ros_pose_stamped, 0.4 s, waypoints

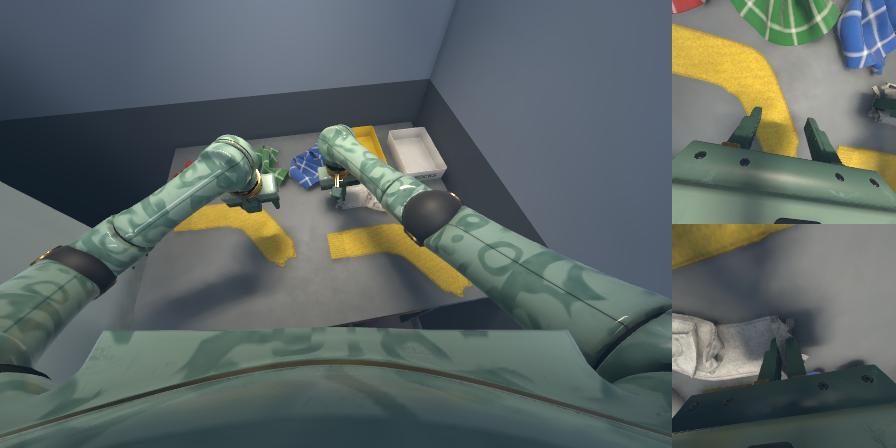R 548 -12 815, 0 -4 -100, -17 98 -4, 9. L 452 188 906, 25 5 -97, 18 -98 0, 60. Base. Head 0 60. Camera 122 0 1384, 50 0 -87, 0 -100 0
right_pose: {position: {x: 0.5477, y: -0.0125, z: 0.8154}, orientation: {x: 0.084, y: -0.996, z: 0.021, w: 0.002}}
right_gripper: {position: 0.0086}
left_pose: {position: {x: 0.4516, y: 0.1882, z: 0.9065}, orientation: {x: -0.988, y: -0.088, z: -0.130, w: 0.011}}
left_gripper: {position: 0.0600}
base: {forward: 0.0000, left: 0.0000, turn_left: 0.000}
head: {pan: -0.001, tilt: 1.049}

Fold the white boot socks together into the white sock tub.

right_pose: {position: {x: 0.5477, y: -0.0183, z: 0.8258}, orientation: {x: 0.077, y: -0.996, z: 0.037, w: 0.004}}
right_gripper: {position: 0.0078}
left_pose: {position: {x: 0.4522, y: 0.1880, z: 0.9060}, orientation: {x: -0.988, y: -0.088, z: -0.129, w: 0.012}}
base: {forward: 0.0000, left: -0.0001, turn_left: 0.000}
